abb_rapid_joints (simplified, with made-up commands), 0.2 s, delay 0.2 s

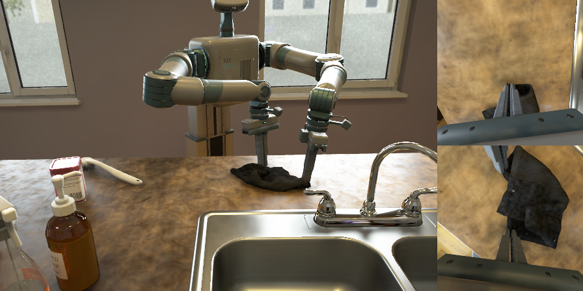R joints 90 42 -99 127 -103 83 89, 505 -177 1024, 12 0 -99, -5 -100 0, 4. L joints 89 -7 -98 53 -79 80 -69, 677 -139 1024, -7 -9 -99, 80 -60 0, 3. Torso joints 818. Camera 1354 -935 1541, -77 52 -37, 57 82 -3
T_ROB_R: MoveAbsJ [89.9,42.3,-98.9,127.3,-102.8,82.7,89.4], v10, fine, tool0;
T_ROB_R: g_MoveTo 4.4;
T_ROB_L: MoveAbsJ [89.2,-6.6,-98.3,52.9,-79.4,80.2,-68.6], v10, fine, tool0;
T_ROB_L: g_MoveTo 3.1;
Set_torso [818.3];

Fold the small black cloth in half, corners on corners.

T_ROB_R: MoveAbsJ [89.9,42.3,-99.0,127.3,-102.9,82.6,89.4], v10, fine, tool0;
T_ROB_R: g_MoveTo 5.8;
T_ROB_L: g_MoveTo 0.0;
